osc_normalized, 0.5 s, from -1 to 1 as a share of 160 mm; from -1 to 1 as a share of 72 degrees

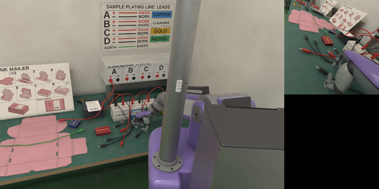R 486 253 29, -21 7 -97, 45 89 -4, 5, tips 17 31 104, 18 65 105, 6 36 86, -8 31 78, -18 32 70. Base. Camera -589 265 819, 88 -1 -47, 2 -100 5

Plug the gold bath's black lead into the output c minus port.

[-0.081, 0.037, -0.120, -0.001, 0.000, -0.020, 0.89, 0.000, 0.000, 0.000, 0.000, 0.000, 0.000, 0.000, 0.000, 0.000, 0.000, 0.000, 0.000, 0.000, 0.000, 0.000, 0.000, 0.000, 0.000]
